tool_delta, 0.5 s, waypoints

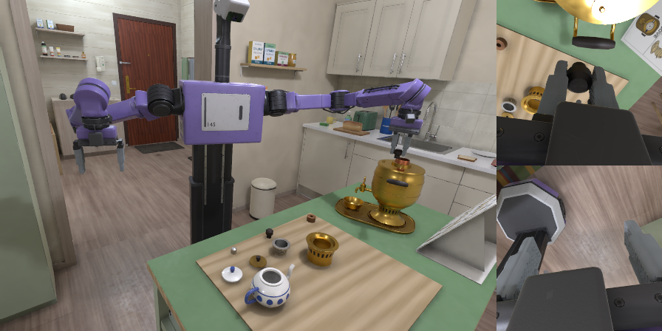R -419 294 730, 0 100 0, -94 0 -34, 94. L 569 239 919, -1 100 0, 79 0 -61, 27. Base. Camera 578, 2 34 94, 100 -6 0

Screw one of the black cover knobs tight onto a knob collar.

R500500500 L557517522499501485473
